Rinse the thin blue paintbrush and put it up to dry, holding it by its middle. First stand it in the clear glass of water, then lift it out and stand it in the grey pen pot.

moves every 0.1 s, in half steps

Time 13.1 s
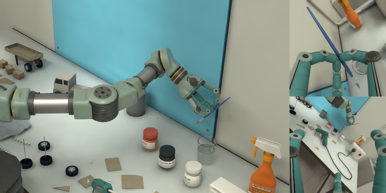C530 R450714451542507590590485459142t500418647i571541647m429541647e363740382 L565711589576553461444521420004t500513633i507494632m494494633e472691563

L534506428473500474500
L520508456482500482500t500493495i500505499m501506497
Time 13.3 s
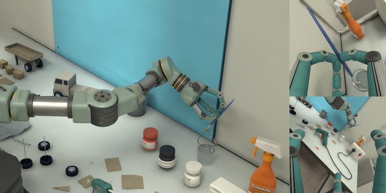C530 R450714451542507590590485459142t500418647i571541647m429541647e363740382 L568712582579544457446518418004t500513633i507494632m494494633e472692559

hold
L501498496497500496500
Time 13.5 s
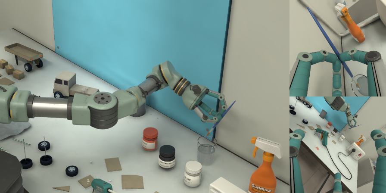C530 R450714451542507590590485459142t500418647i571541647m429541647e363740382 L569712581580541457446518418004t500513633i507494632m494494633e472693557

hold
hold
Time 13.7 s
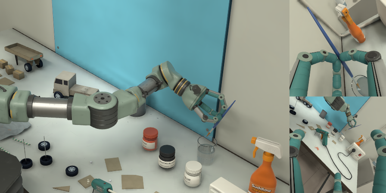C530 R450714451542507590590485459142t500418647i571541647m429541647e363740382 L569712581581540456446518418004t500513633i507494632m494494633e472694557

L493534505
L491570511
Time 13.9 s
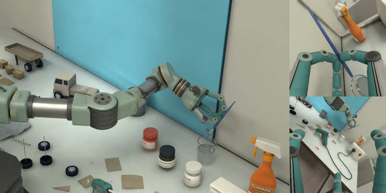C530 R450714451542507590590485459142t500418647i571541647m429541647e363740382 L569715581581540456446518418004t500513633i507494632m494494633e472694557

L490594515
L492588515
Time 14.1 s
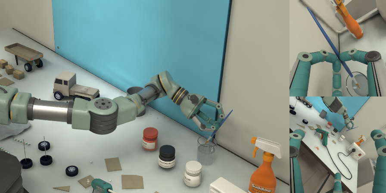C530 R450714451542507590590485459142t500418647i571541647m429541647e363740382 L568722582580540456446518418004t500513633i507494632m494494633e472699558

L493572511
L493556509
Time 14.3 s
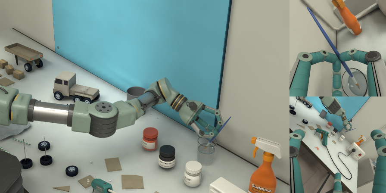C530 R450714451542507590590485459142t500418647i571541647m429541647e363740382 L568729583581540456446518418004t500513633i507494632m494494633e471703559

L493542507e496532512
L495528505498500500500
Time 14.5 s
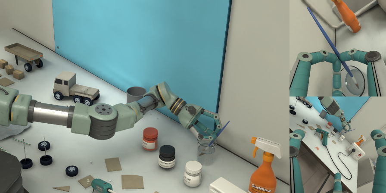C530 R450714451542507590590485459142t500418647i571541647m429541647e363740382 L567734584581540456446518418004t500513633i507494632m494494633e471705560

L496516501
L498504502
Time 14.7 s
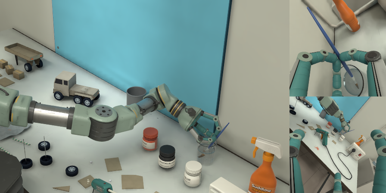C530 R450714451542507590590485459142t500418647i571541647m429541647e364740382 L567735584581540456446517417004t500513633i507494632m494494633e471707560

hold
hold
hold
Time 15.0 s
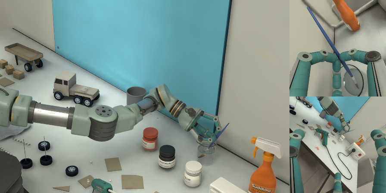C530 R450714451542507590590485459142t500418647i571541647m429541647e364740382 L567735584581540456446517417004t500513633i507494632m494494633e471707560

hold
hold
L498498500
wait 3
Lt500495496i500503499m501504498
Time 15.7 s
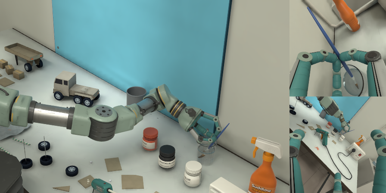C530 R450714451542507590590485459142t500418647i571541647m429541647e364740382 L568736584581540456446517417004t500513633i507494632m494494633e471707560

Lt500498499i500501500m500501500
Lt500501500i501500500m499500500
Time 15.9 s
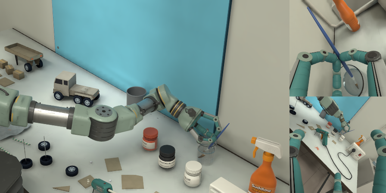C530 R450714451542507590590485459142t500418647i571541647m429541647e364740382 L568736584581540456446517417005t500513633i508494632m494494633e471707560

Lt500503500i502499500m498499500
Lt500504500i503498500m497498500
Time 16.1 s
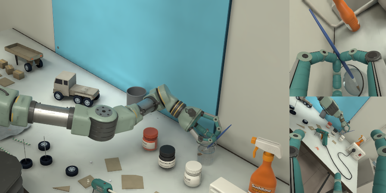C530 R450714451542507590590485459142t500418647i571541647m429541647e364740382 L568736584581540456446517417006t500513633i508494632m493494634e471707561

Lt500507500i507496500m491495499
Lt500508500i510495501m488494500
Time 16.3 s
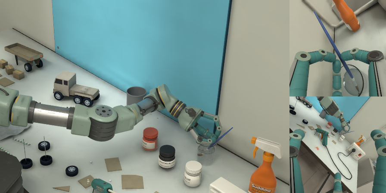C530 R450714451542507590590485459142t500418647i571541647m429541647e364740382 L568736584581540456446517417013t500517633i511492632m490492633e471707561

Lm490496500
Lm494498500
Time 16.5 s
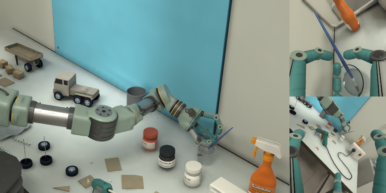C530 R450714451542507590590485459142t500418647i571541647m429541647e364740382 L568736584581540456446517417024t500521633i516490632m484489633e471707561

Li503499500
hold
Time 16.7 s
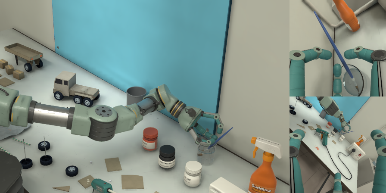C530 R450714451542507590590485459142t500418647i571541647m429541647e364740382 L568736584581540456446517417029t500523633i519488633m481488633e471707561

hold
L498496500502500500500
L500496498506498503500
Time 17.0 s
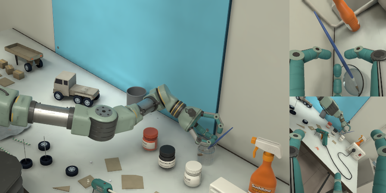C530 R450714451542507590590485459142t500418647i571541647m429541647e364740382 L568736584581540456446517417030t500523633i520488633m480488633e471707560

L503496494511498507500
L505496491515498510500
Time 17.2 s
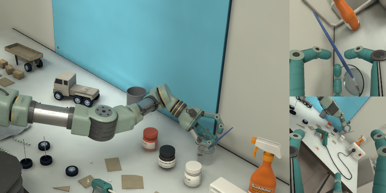C530 R450714451542507590590485459142t500418647i571541647m429541647e364740382 L568736584580541457447518417030t500523633i520488633m480488633e471706560

L506494489517498512500
L506494489519496512500
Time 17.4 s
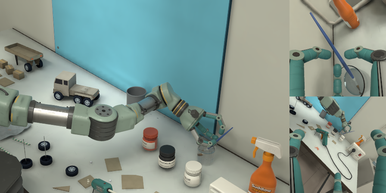C530 R450714451542507590590485459142t500418647i571541647m429541647e364740382 L569736584579546460446520418030t500523633i520488633m480488633e471705559

L505494491517496510500
L502496496513498508500
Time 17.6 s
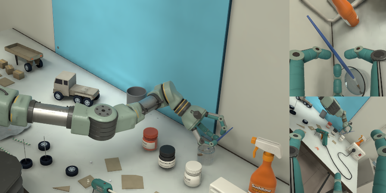C530 R450714451542507590590485459142t500418647i571541647m429541647e364740382 L569736582577552464447523419030t500523633i520488633m480488633e471704557

hold
hold
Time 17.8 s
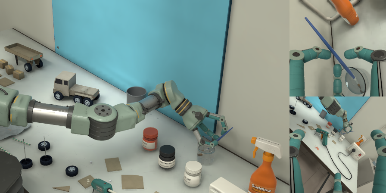C530 R450714451542507590590485459142t500418647i571541647m429541647e364740382 L570736582576555466446525419030t500523633i520488633m480488633e471703557

hold
hold
L500496502498496502500
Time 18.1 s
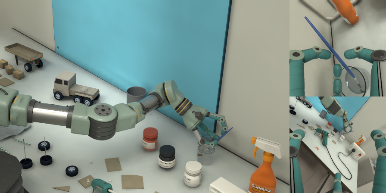C530 R450714451542507590590485459142t500418647i571541647m429541647e364740382 L570736582576555466446525419030t500523633i520488633m480488633e471703557

L501494506496494503500
L501494506496496503500
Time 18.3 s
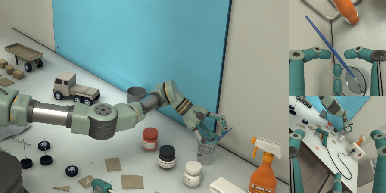C530 R450714451542507590590485459142t500418647i571541647m429541647e364740382 L570736583576555466447523418030t500523633i520488633m480488633e471703557

hold
hold
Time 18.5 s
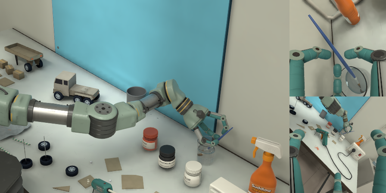C530 R450714451542507590590485459142t500418647i571541647m429541647e364740382 L570735583576555466448522418030t500523633i520488633m480488633e471703558

hold
hold
Lt500494500i496503500m504503500
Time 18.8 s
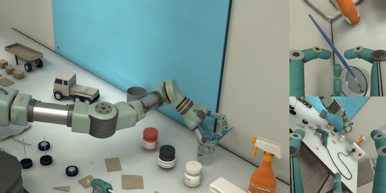C530 R450714451542507590590485459142t500418647i571541647m429541647e364740382 L570735583576555466448522418030t500523633i520488633m480488633e471702558

hold
Lt500494500i496503500m504503500
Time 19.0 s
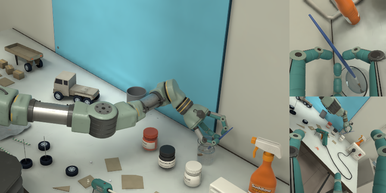C530 R450714451542507590590485459142t500418647i571541647m429541647e364740382 L570735583576555466448522418022t500518633i517491633m483490633e471702558

Lt500496500i495503500m505503500
Lt500496500i495502500m505503500
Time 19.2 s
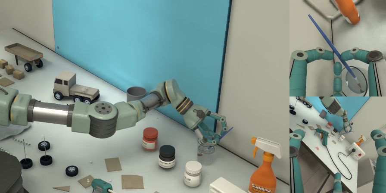C530 R450714451542507590590485459142t500418647i571541647m429541647e364740382 L570735583576555466448522418017t500516633i515492633m486492633e471702558

Lt500496500i495502500m505503500
Lt500495500i495503500m505503500
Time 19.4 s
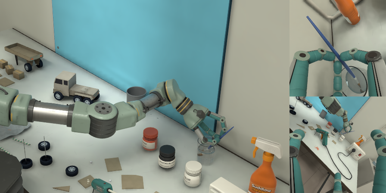C530 R450714451542507590590485459142t500418647i571541647m429541647e364740382 L570735583576555466448522418011t500513633i512493633m489493633e471702558

Lt500495500i495503500m505503500
Lt500500499i495503499m505503499
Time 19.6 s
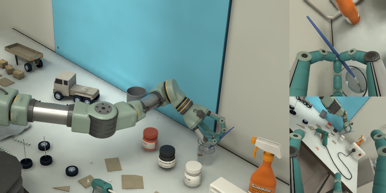C530 R450714451542507590590485459142t500418647i571541647m429541647e364740382 L570735583576555466448522418007t500512634i509494634m491494634e471702558

Li495504499m505504499
Li495504499m505504499
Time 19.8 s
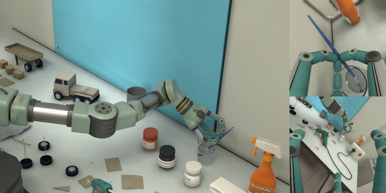C530 R450714451542507590590485459142t500418647i571541647m429541647e364740382 L570735583576555466448522418005t500514633i507495633m493495634e471702558

Lt500497499i498502498m502502498
Lt500494497i496502495m504503495
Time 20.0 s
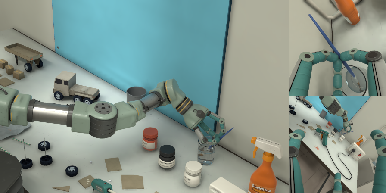C530 R450714451542507590590485459142t500418647i571541647m429541647e364740382 L570735583576555466448522418004t500514633i507496634m493496634e471702558

hold
Li496503496
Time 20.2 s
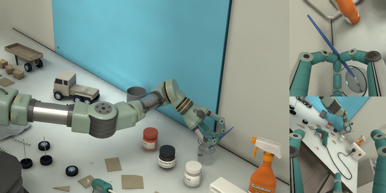C530 R450714451542507590590485459142t500418647i571541647m429541647e364740382 L570735583576555466448522418004t500513633i506495632m493495633e471702558

Lt500494497i496504496m505504495
hold
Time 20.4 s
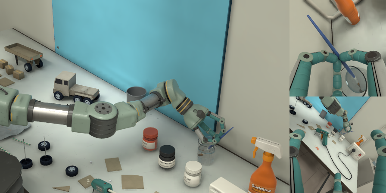C530 R450714451542507590590485459142t500418647i571541647m429541647e364740382 L570735583576555466448522418004t500512633i506495632m493495633e471703558

hold
L498482498
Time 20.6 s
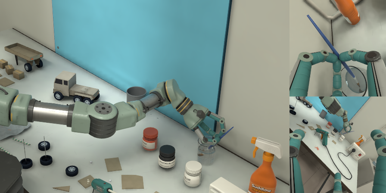C530 R450714451542507590590485459142t500418647i571541647m429541647e364740382 L570735583576555466448522418004t500512633i507494632m493494633e471703558

L501462496
L503440494
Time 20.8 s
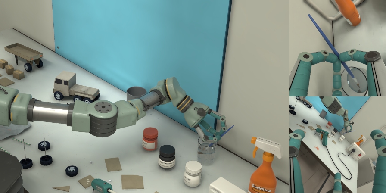C530 R450714451542507590590485459142t500418647i571541647m429541647e364740382 L571732583576555466448522418003t500512633i507494632m494494633e471701558

L503424492
L501402494
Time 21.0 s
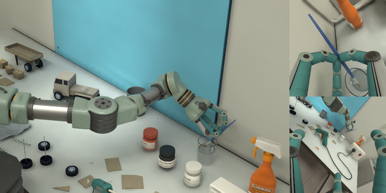C530 R450714451542507590590485459142t500418647i571541647m429541647e364740382 L571726582576555466448522418003t500512633i507494632m494494633e472698558

L498386502500498500500
L483386524500492500500
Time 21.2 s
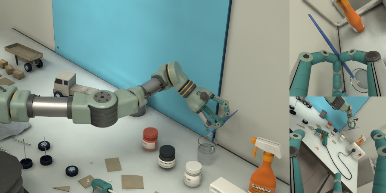C530 R450714451542507590590485459142t500418647i571541647m429541647e364740382 L571716582576555467448522417003t500512633i507494632m494494633e472692558

L466398548500484498500
L446424574500478498500e499478490
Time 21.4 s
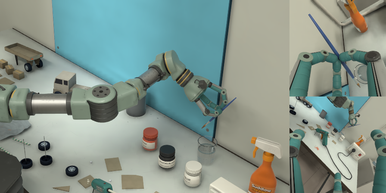C530 R450714451542507590590485459142t500418647i571541647m429541647e364740382 L568707587578555471453522415003t500512633i507494632m494494633e472687557

L434448592502476496500e501492494
L428472604502476496500
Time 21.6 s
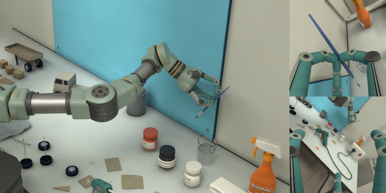C530 R450714451542507590590485459142t500418647i571541647m429541647e364740382 L562703596581554477459523412003t500512633i507494632m494494633e472686556

L426484607502476496500
L426492607502476498500
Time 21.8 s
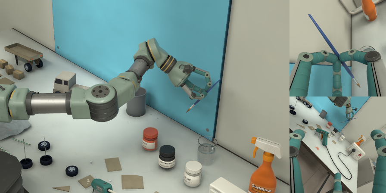C530 R450714451542507590590485459142t500418647i571541647m429541647e364740382 L556702605583554484466524409003t500512633i507494632m494494633e472686556

L426496607500476498500
L425500609500476498500
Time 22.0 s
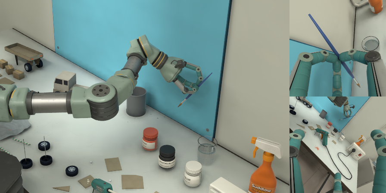C530 R450714451542507590590485459142t500418647i571541647m429541647e364740382 L550702614584553490473525407003t500512633i507494632m494494633e472686558

L423502609502476496500
L423504609502476496500
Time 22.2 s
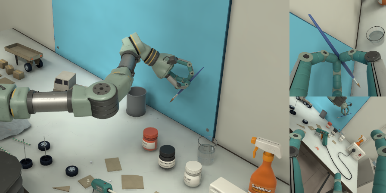C530 R450714451542507590590485459142t500418647i571541647m429541647e364740382 L543702624585552496480526405003t500512633i507494632m494494633e472687561

L425504609502474498500e501514542
L426506607500474498500
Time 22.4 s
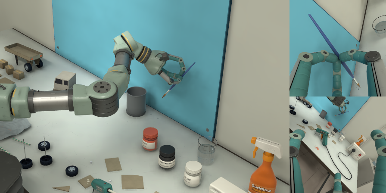C530 R450714451542507590590485459142t500418647i571541647m429541647e364740382 L537703634585552503488526404003t500512633i507494632m494494633e472687564

L426508607502476498500
L426510607502476496500
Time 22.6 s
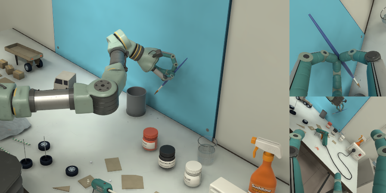C530 R450714451542507590590485459142t500418647i571541647m429541647e364740382 L530704643585551510495527404003t500512633i507494632m494494633e472688569

L428510608502476496500
L428512604502474496500
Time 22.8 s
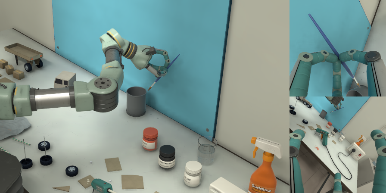C530 R450714451542507590590485459142t500418647i571541647m429541647e364740382 L524705653585550516502527404003t500512633i507494632m494494633e471689574

L431514600502474498500
L438514587502476498500
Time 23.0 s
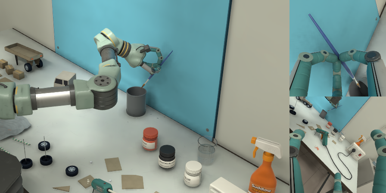C530 R450714451542507590590485459142t500418647i571541647m429541647e364740382 L520706660584549521508528404003t500512633i507494632m494494633e470690578

L451512570500476498500
L468506542500484498500
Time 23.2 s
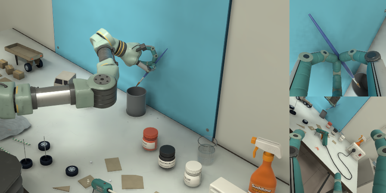C530 R450714451542507590590485459142t500418647i571541647m429541647e364740382 L514708668582549529517528405003t500512633i507494632m494494633e470691582

hold
L493498505
